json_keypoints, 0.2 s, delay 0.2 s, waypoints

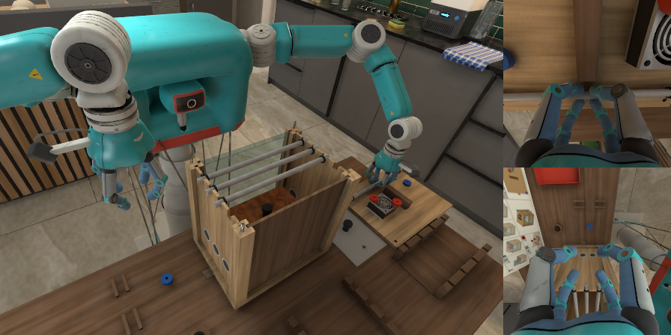R 421 -196 317, 0 -1 -100, -73 69 -1, 43, tips 0 -28 123, 28 0 123, 0 28 123, -28 0 123. L 431 544 3, 1 -4 -100, 74 -67 3, 15, tips 0 14 121, 15 0 122, 0 -14 121, -14 0 122. Base. Camera 769 -221 650, -61 43 -66, 52 85 7
{"right": {"points": [420.8, -195.0, 436.8, 443.5, -217.6, 316.9, 397.8, -174.5, 316.6], "thumb": [0.0, -28.1, 123.2], "index": [27.8, 0.0, 122.7], "middle": [0.0, 28.1, 122.9], "ring": [-27.6, 0.0, 122.7]}, "left": {"points": [430.2, 549.5, 123.1, 444.0, 532.5, 3.8, 418.1, 556.1, 2.6], "thumb": [0.0, 14.0, 121.0], "index": [15.3, 0.0, 121.7], "middle": [0.0, -14.5, 121.2], "ring": [-14.2, 0.0, 121.7]}, "base": [0.0, 0.0, 0.000]}

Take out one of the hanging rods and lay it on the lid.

{"right": {"points": [421.2, -194.7, 436.9, 443.6, -217.1, 317.0, 398.4, -174.4, 316.7], "index": [27.1, 0.0, 122.6], "middle": [0.0, 27.4, 122.7], "ring": [-27.9, 0.0, 122.8]}, "left": {"points": [429.7, 549.1, 121.1, 446.5, 529.1, 1.9, 413.9, 558.8, 0.5], "thumb": [0.0, 19.0, 121.1], "index": [19.4, 0.0, 121.7], "middle": [0.0, -19.2, 121.3], "ring": [-19.2, 0.0, 121.7]}, "base": [1.0, 0.0, 0.001]}
